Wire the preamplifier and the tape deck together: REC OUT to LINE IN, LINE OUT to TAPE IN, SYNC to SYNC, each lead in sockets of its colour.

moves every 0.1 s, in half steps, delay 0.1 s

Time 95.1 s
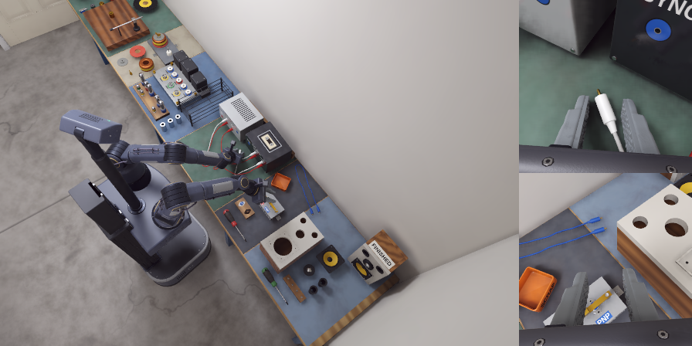C563 R536883411571570501501500400034e437799377 L493943507537568563586500449012e422846448

hold
hold
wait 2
L496480501500502500500
L493460503500504500500e486472500
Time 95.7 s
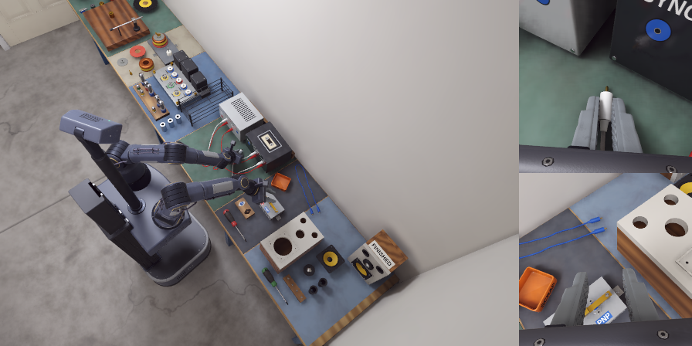C563 R536883411571570501501500400034e437799377 L493942508537568563586500449012e421845448

L486438510500512500500e474452498
L479426521500522500500e465438505
L466438541500526500500e468444509
L453460560500526500500
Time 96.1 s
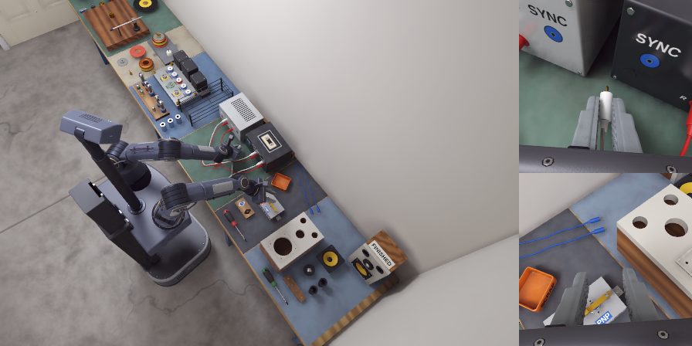C563 R536883411571570501501500400034e437800377 L490929511545568558579500439012e414833449

L443482568500526500500
L441498570500526502500
L443500568502526500500
L450500563500524498500e525534512
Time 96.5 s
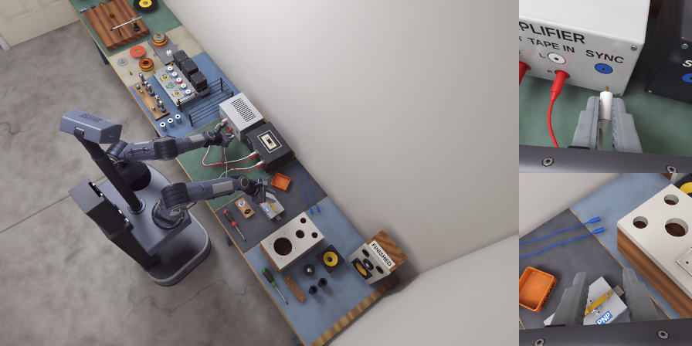C563 R536883411571570501501500400034e437800377 L478926526555569548565501424012e416838445

L466498550500516500500e517514533
L482500538500508500500e509504532
L493500517e506504517
hold
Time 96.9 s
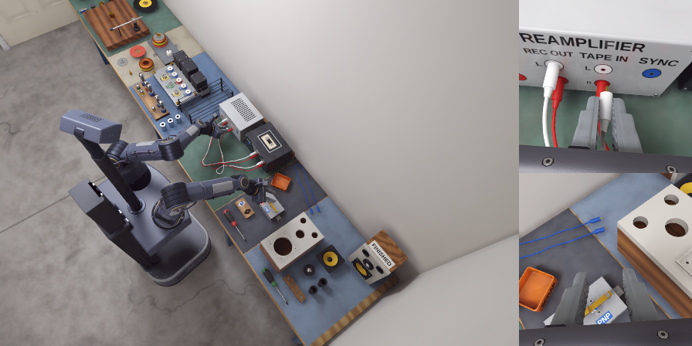C563 R536883411571570501501500400034e437800377 L472926536559568542557501418012e419840451

hold
hold
hold
hold
L503500505
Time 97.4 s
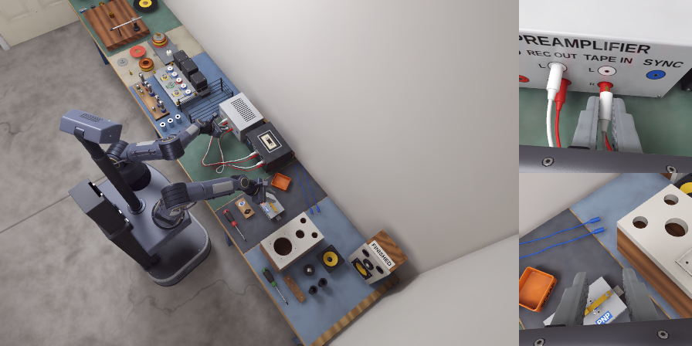C563 R536883411571570501501500400034e437800377 L473926536560568542557501418012e419840451

L509500509500498500500
L508500511
L507498509
L505498505500498498500
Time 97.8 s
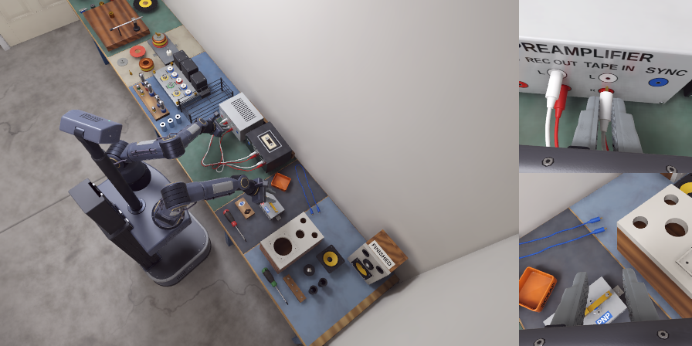C563 R536883411571570501501500400034e437800377 L475926538559568543558501419012e419840453

L503498505
L505498505
L507498507
L511498508
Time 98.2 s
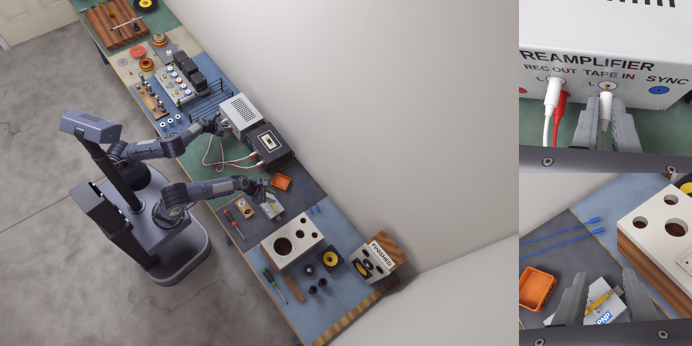C563 R536883411571570501501500400034e437800377 L477926539559568543559500419012e420840454

L512498512
L516498515
L518496515
L514496512
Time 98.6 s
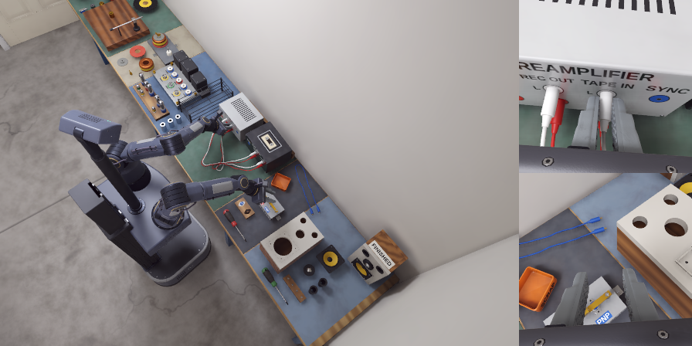C563 R536883411571570501501500400034e437800377 L478926540558569543559501419012e419839458

L512496512
L503498505
L494498499
L492498497
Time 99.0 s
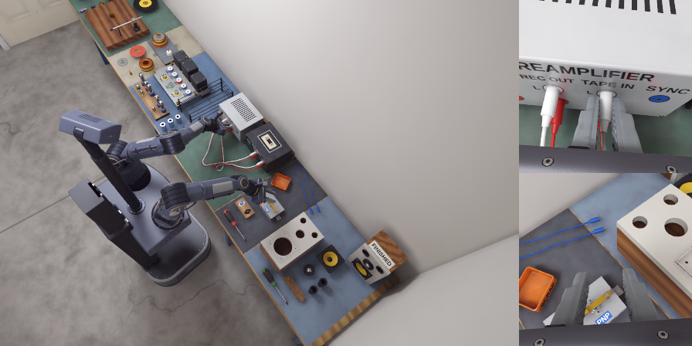C563 R536883411571570501501500400034e437800377 L478926540559568543559500419012e420840456

hold
hold
L494498499500500500513
hold
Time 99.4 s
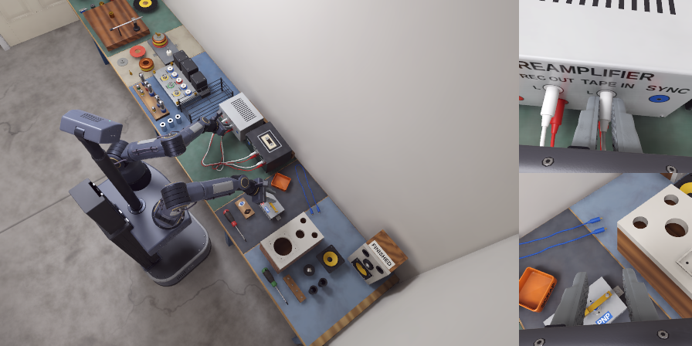C563 R536883411571570501501500400034e437800377 L478926540559568543559500419012e420840455

hold
hold
hold
hold
R506504503500504500500 L494490497
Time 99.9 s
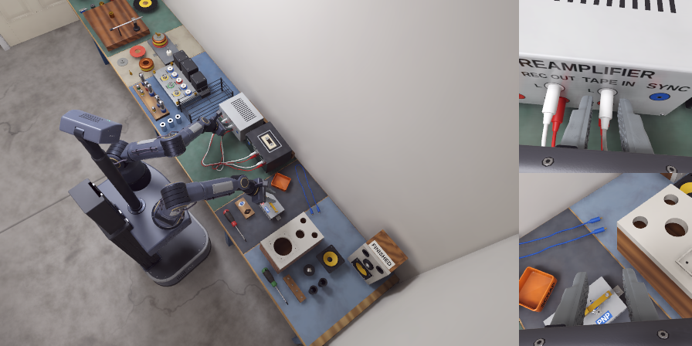C563 R536883411571570501501500400034e437800377 L478926540559568543559501419025e420840455

R519514505500508500500 L487476492
R537528510500514500504 L473456490500498500503
R554544516500522498500 L455438491500494500500
R566552518498524498506 L443434506500494500504
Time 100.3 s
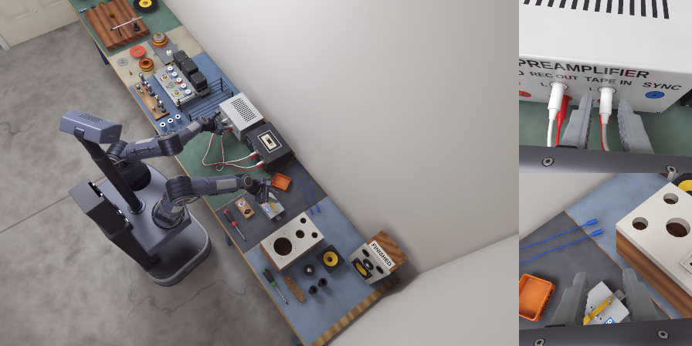C563 R543888413571571495492500400034e445801393 L474919538559568544560501420026e414831453

R570554519498526498500 L435436527500494500500
R572554521501528496500 L431440544498492498500
R572554521501528496500 L431446556500492498500
R574556521498526498504 L432450561500492500504
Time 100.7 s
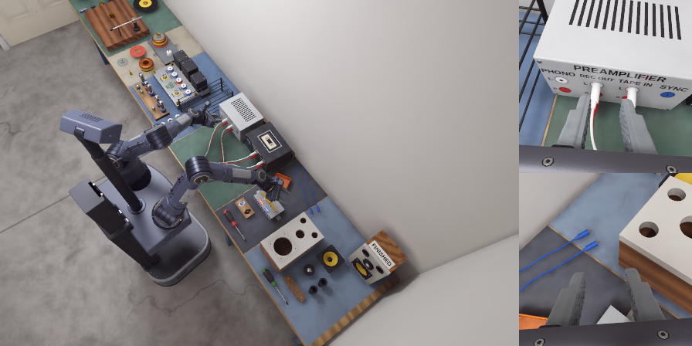C563 R561902418569569478470500405040e461812415 L458905546557567548564500423029e405820457

R574556519498526498500 L435450559500492500500
R570558519499526496500 L444458550500494498500
R564560516501528496500 L458470538500496498500
R557568511500528498500 L474482522500496500500
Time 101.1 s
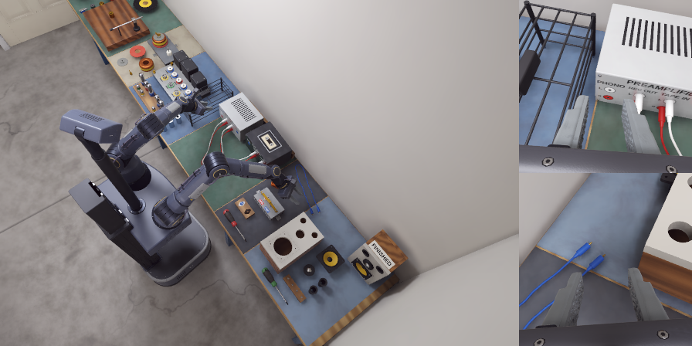C563 R576916422564568464451500413044e476832425 L447896557555567550568499426033e398813464

R546574505500526498500e552610532 L489492508
R533570499498522498503 L496496501
R517552496498516498500
R505528497500508498500
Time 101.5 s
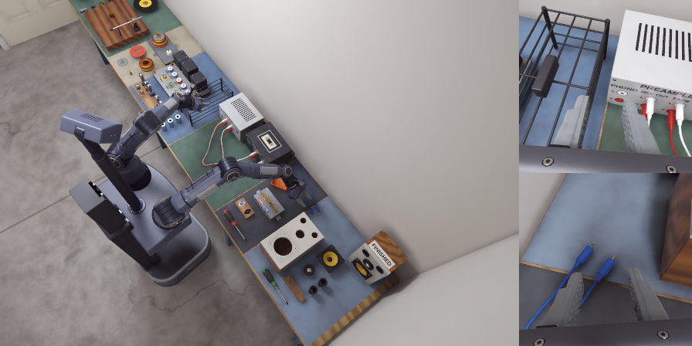C563 R584931422557567453437499422047e485852430 L446895558554567551569500427033e397813465

R498510498
R498500500500500498500
R498496500
hold
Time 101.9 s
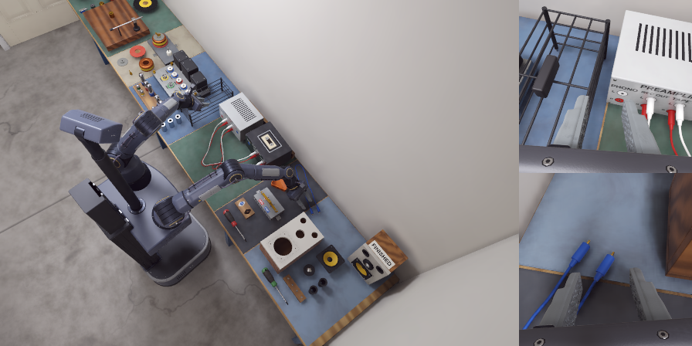C563 R585933422557567452436500423047e485854430 L445895558554567551569500427033e397813465

hold
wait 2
R505506493500500500496
R514518486500500500491
R523526479
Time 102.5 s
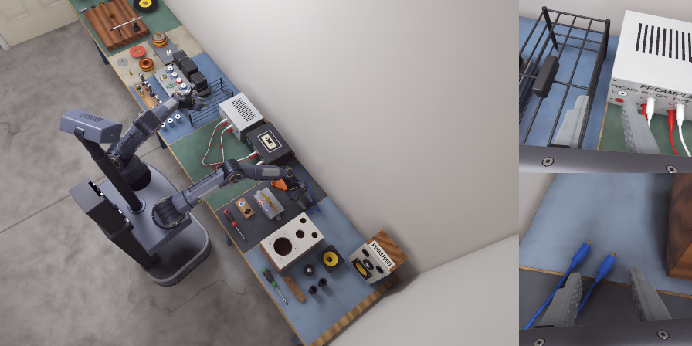C563 R586934421557567452436500423046e487857429 L445895558554567551569500427033e397813465

R526528478
R519524481
R510518487
R505516493
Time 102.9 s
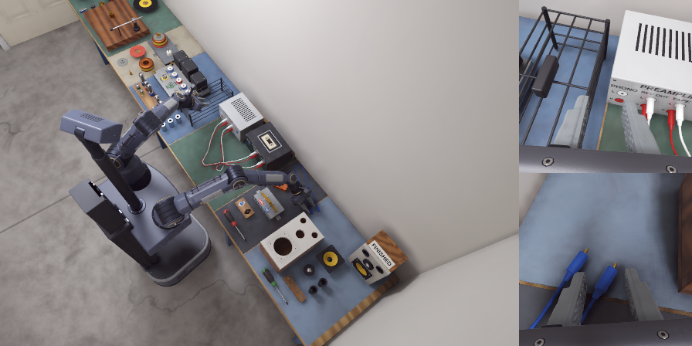C563 R591940416557567452436500423038e490864426 L445895558554567551569500427033e397813465

R503514496
R500506498
R498500500
hold
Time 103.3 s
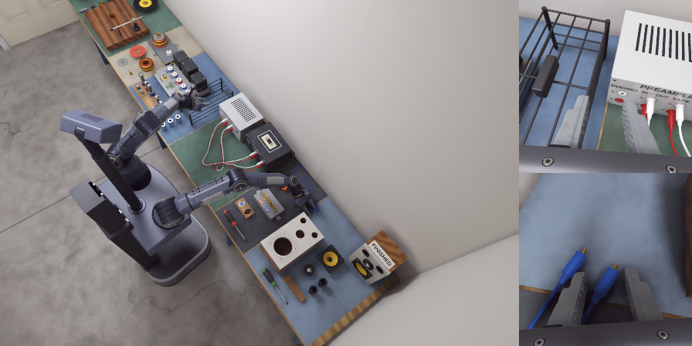C563 R592943416557567452436500423038e491867426 L445895558554567551569500427033e397813465

R498498500500502500462
hold
hold
R496496499
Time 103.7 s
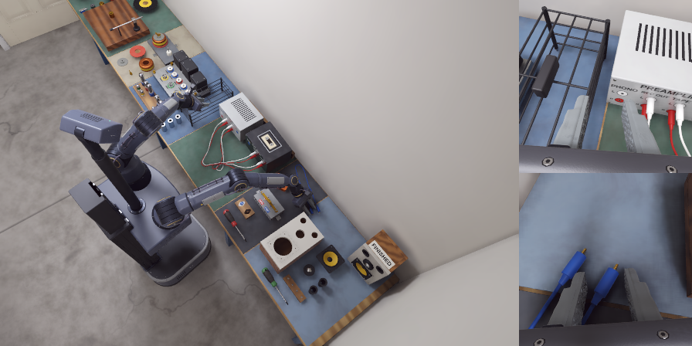C563 R592943416557567452435500424016e491867425 L445895558554567551569500427033e397813465

hold
hold
hold
hold
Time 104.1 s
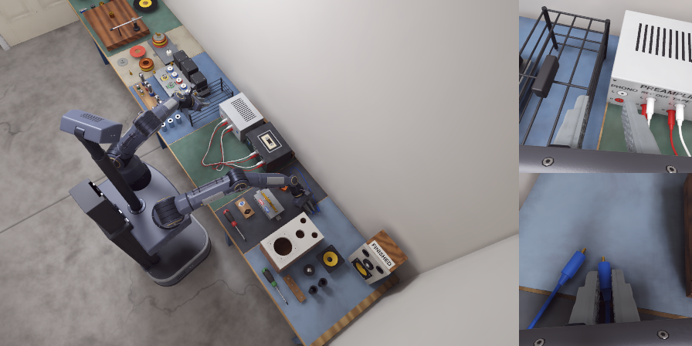C563 R592943416557567452435500424012e491867426 L445895558554567551569500427033e397813465

R496474501500498500500
R491450505500496500500
R486422514500490500500
R481404517498484500500e467410503
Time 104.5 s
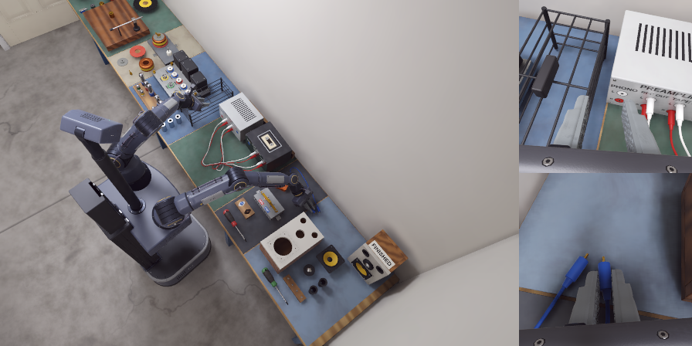C563 R591936417558567453437500422012e489857425 L446895558554567551569500427033e397813465

R479392519500482500500e464406499
R477390519500482500500
R475390517500482500500
R471390516500480500500
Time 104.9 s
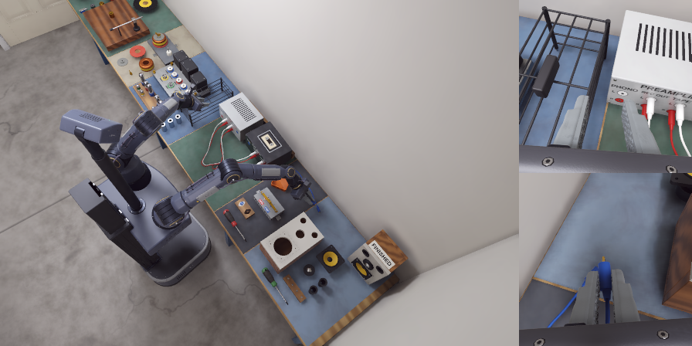C563 R587913421564566462449500414012e480837423 L445895558554567551569500427033e397813465

R468392513500480500500
R466392511500482500500
R466394511500482500500
R464396513500482500500
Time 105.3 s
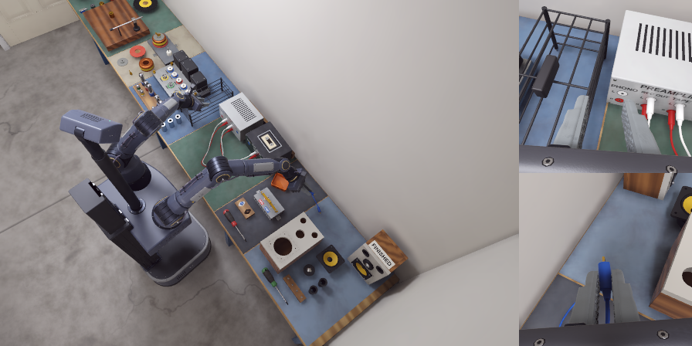C563 R580889424569566472462500408012e470820414 L445895558554567551569500427033e397813465

R455400518500480500500e447446462
R444412526500480500500e445450465
R427434540500482500500
R414462550500482500500
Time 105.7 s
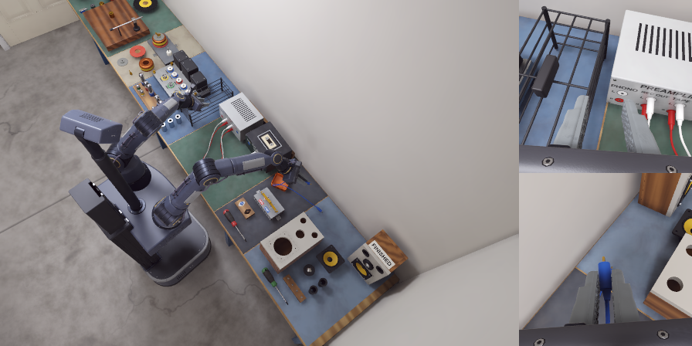C563 R570869429573566482476500403012e457808405 L445895558554567551569500427033e397813465

R407490557500482500500
R406510559500482500500
R408522561500480500500
R408524561500480500500
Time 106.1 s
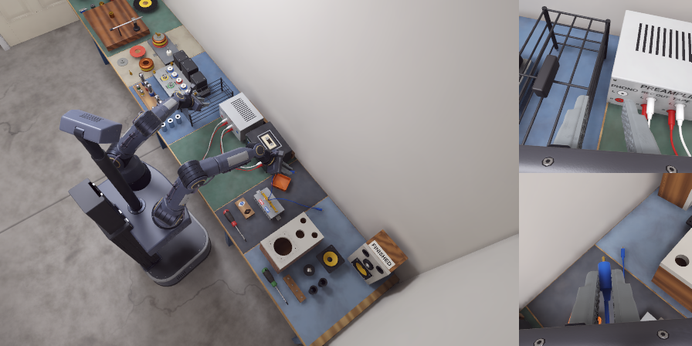C563 R550868441575566493490500400012e447802399 L445895558554567551569500427033e397813465

R408526561500482502500
R410528561500482502500
R412532564500480500500
R414534564500480500500
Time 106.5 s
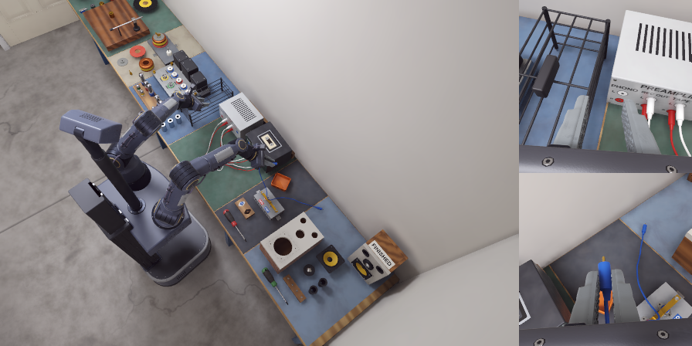C563 R530875455575566504505500400012e442800398 L445895558554567551569500427033e397813465

R419540567500480500500
R425546570500482500500e485502544
R429554572500482500500e485504556
R433556571500480500500e489508561
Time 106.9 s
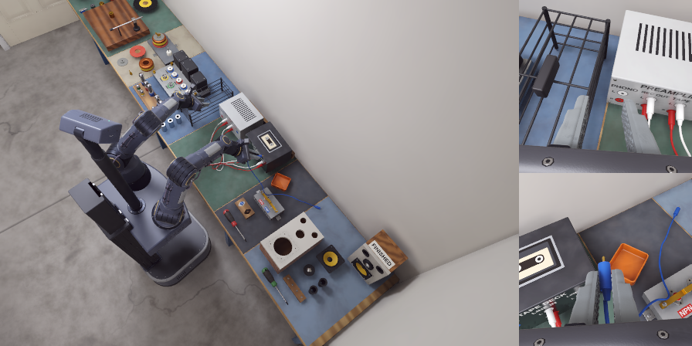C563 R513884470574566514519500402012e439800407 L445895558554567551569500427033e397813465

R437558569500480502500
R437560571500480502500
R437562571500480500500
R439562570500480500500
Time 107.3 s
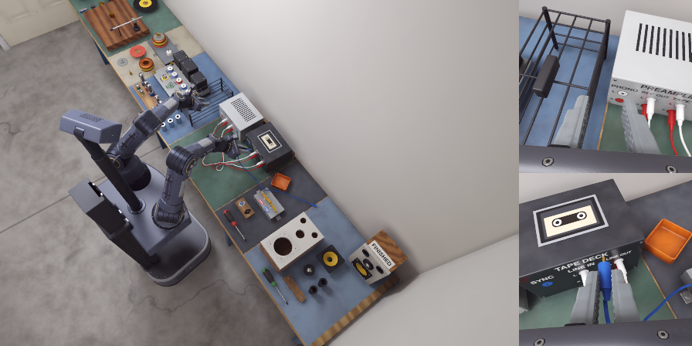C563 R498900488570566526536499407012e436804422 L445895559554567551569500427033e397813465

R449568569502480500500
R464574565502482500500
R490584553500482500500
R517584537500482500500
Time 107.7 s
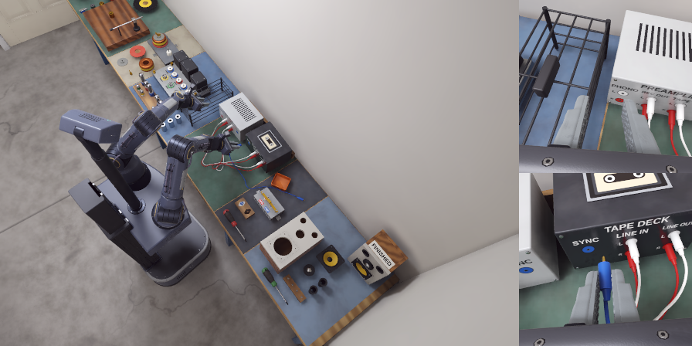C563 R490914501566566535547499412012e436813439 L445895559554567551569500427033e397813465

R527566522500486500500
R524542514
R513516506502498500500
R504502501
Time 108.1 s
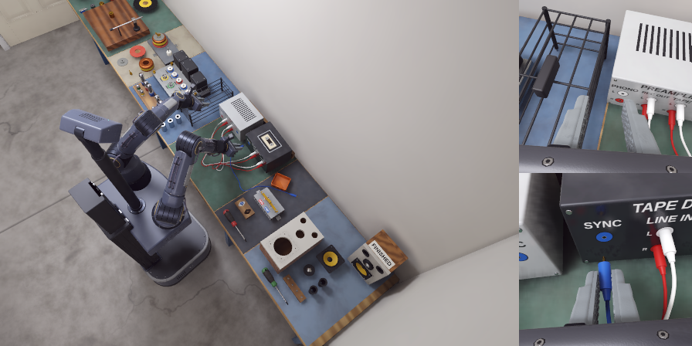C563 R495927506563566540554499416012e442821445 L445895559554567551569500427033e397813465

hold
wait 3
R500498498
hold
R500498498
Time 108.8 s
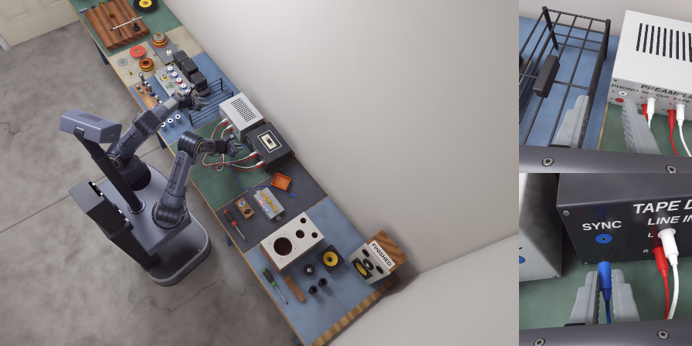C563 R496927506563566540554500416012e442820445 L445895559554567551569500427033e397813465

R500498498
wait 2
R506496503
R511494508500502500500
R513496508e490506511
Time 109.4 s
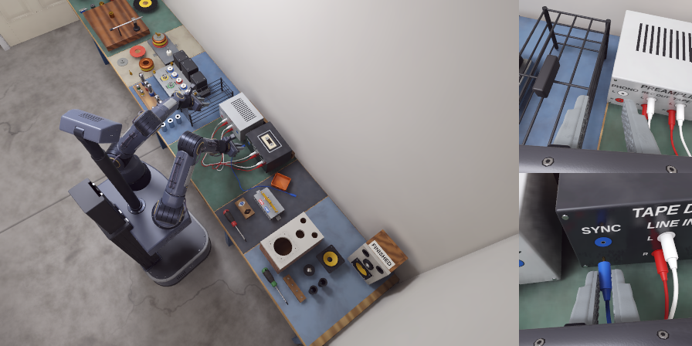C563 R497926507563567540553500415012e443821445 L445895559554567551569500427033e397813465

R511498506500502500500e490506511
R508498503500502500500e497506508
R508498503500502500500e499504506
R508498503500502500500e501504504
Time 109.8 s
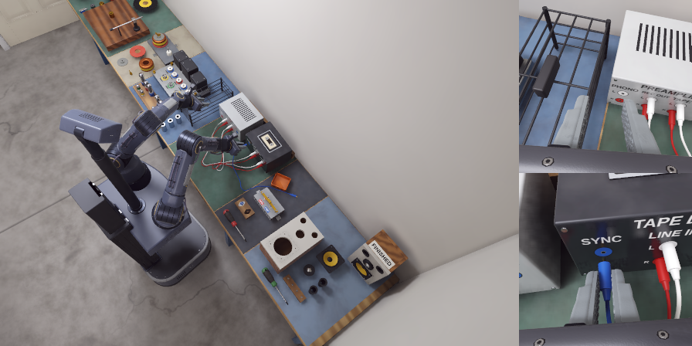C563 R499926508564567539552500415012e441822447 L445895559554567551569500427033e397813465

R509498505
R511498506
R515498508
R519498511
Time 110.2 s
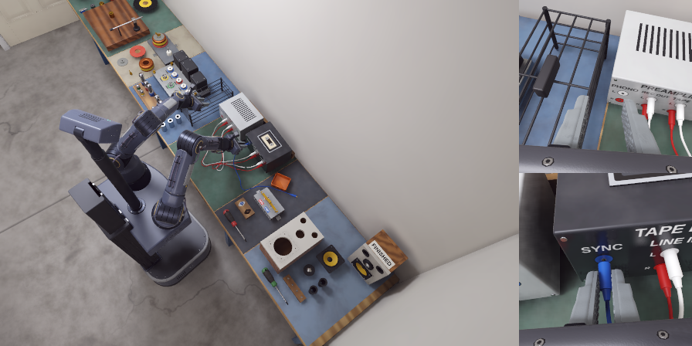C563 R501926509563567538552500414012e442822448 L445895558554567551569500427033e397813465

R523498511
R519496509
R515496506
R506496501
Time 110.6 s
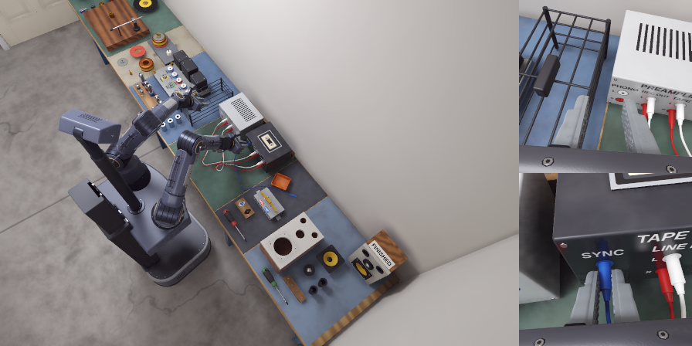C563 R502926510563568538552499415012e442823448 L445895558554567551569499427033e397813465

R497498495
R495498495
hold
hold
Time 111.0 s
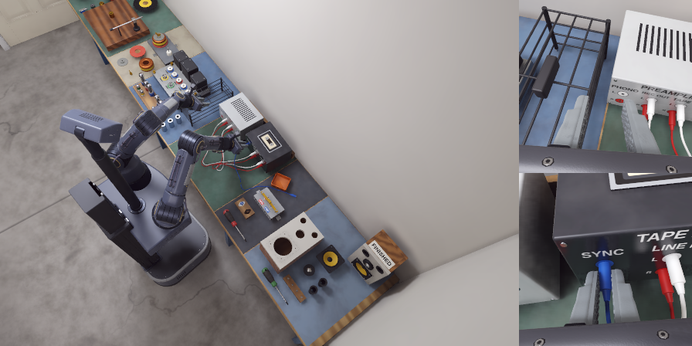C563 R502926510564567538552500414012e442823448 L445895559554567551569500427033e397813465

hold
R497498495500500500513
hold
hold
hold
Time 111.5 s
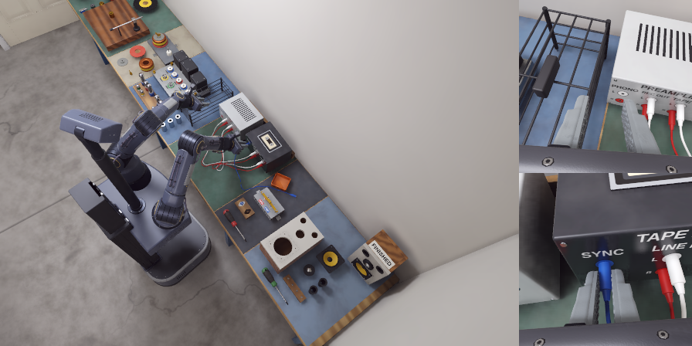C563 R502926509564567538552500415024e442823448 L445895559554567551569500427033e397813465

R496498497
hold
R496496497
R489482492500502500500
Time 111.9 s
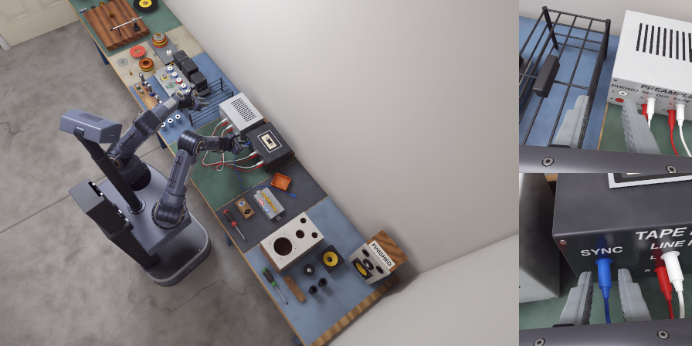C563 R501926509564567538552500414025e442822447 L445895559554567551569500427033e397813465

R476462484500504500500 L498498498
R460442470500512502500
R455434451500520502503
R486444431499524504500
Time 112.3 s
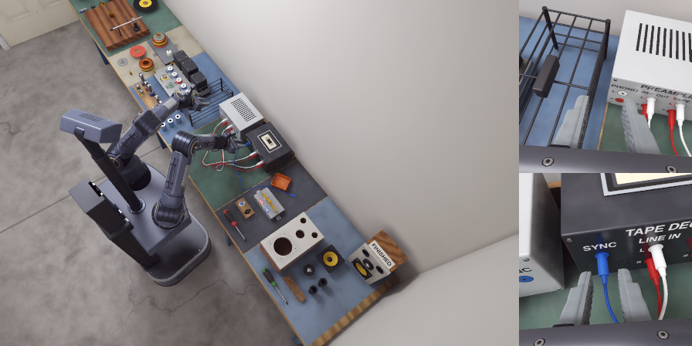C563 R493914501567568532543500410025e435814440 L445895559554567551569499427033e397813465

R525458417499526504504
R561480416499528504500
R579494421499528504503e530496476
R586498424499526504500e535502481
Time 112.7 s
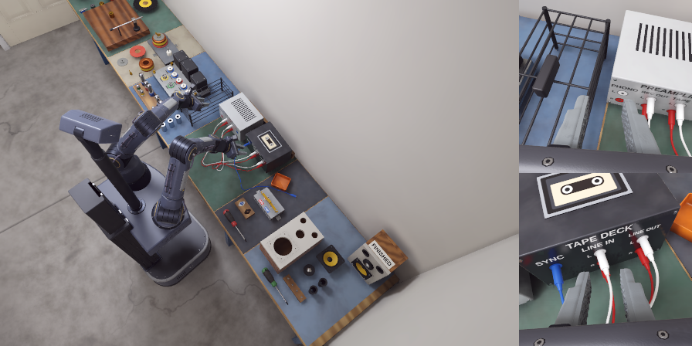C563 R505910486569570519526501403030e439809431 L445895558554567551569500427033e397813465

R586498426499526504500e539504482
R586498422499526504500e541508480
R585498422499526504503e543510480
R582498425499526504500
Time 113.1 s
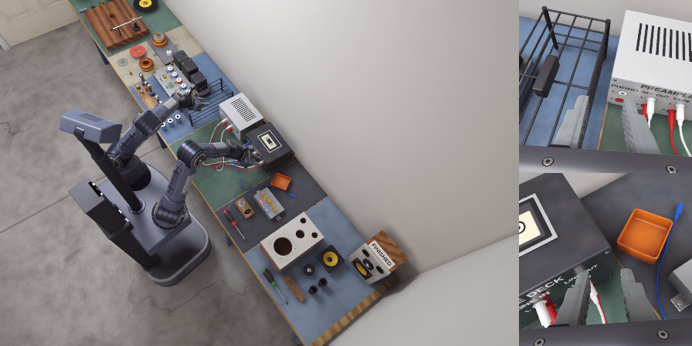C563 R524910469569572505507501400033e448810426 L445895558554567551569500427033e397813465

R584500426500526502500
R584504426500526502500
R582510427501526504500
R578530435501524504500
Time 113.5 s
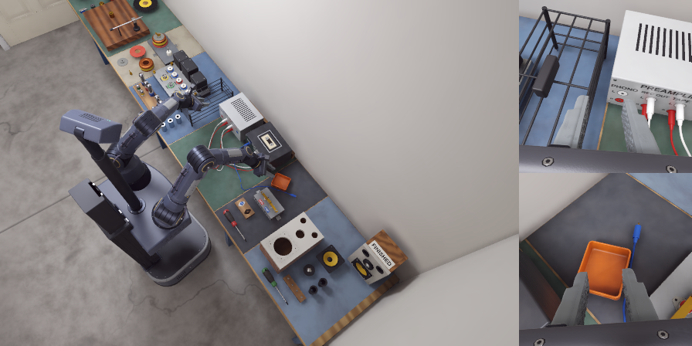C563 R543911454567574492487501401033e459814422 L445895558554567551569500427033e397813465

R573552444499526504500
R563570459499526504500
R549578469500522502500
R534566479500518500500
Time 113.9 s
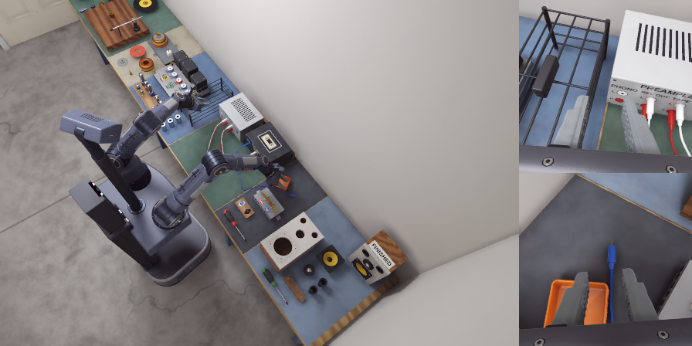C563 R558926444561576480468500405033e472828426 L445895558554567551569500427033e397813465

R520548487500514500500
R509522495
hold
R498496500500500500500
